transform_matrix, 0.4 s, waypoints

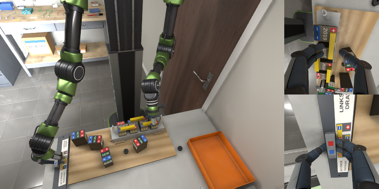R 458 -514 24, 0 20 -98, -1 98 20, 17, tips 0 -18 144, 12 16 146, -12 16 146. L 408 42 161, -5 0 -100, 100 1 -5, 38, tips 0 28 145, 12 -27 146, -12 -27 147. Base. Camera 852 -163 901, -65 21 -73, 27 96 4
right matrix: -1.000 -0.007 0.000 0.458 -0.007 0.980 0.199 -0.514 -0.001 0.199 -0.980 0.024; gripper: 0.017; thumb: 0.000 -0.018 0.144; index: 0.012 0.016 0.146; middle: -0.012 0.016 0.146
left matrix: -0.006 0.999 -0.050 0.408 1.000 0.006 -0.001 0.042 -0.001 -0.050 -0.999 0.161; gripper: 0.038; thumb: 0.000 0.028 0.145; index: 0.012 -0.027 0.146; middle: -0.012 -0.027 0.147
base: 0.000 0.000 0.000

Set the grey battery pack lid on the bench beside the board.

right matrix: -1.000 -0.007 0.000 0.458 -0.007 0.980 0.196 -0.514 -0.001 0.196 -0.981 0.036; gripper: 0.036; thumb: 0.000 -0.031 0.145; index: 0.012 0.030 0.147; middle: -0.012 0.029 0.147
left matrix: 0.002 0.999 -0.052 0.408 1.000 -0.002 0.000 0.043 0.000 -0.052 -0.999 0.141; gripper: 0.024; thumb: 0.000 0.020 0.145; index: 0.012 -0.020 0.146; middle: -0.012 -0.020 0.147
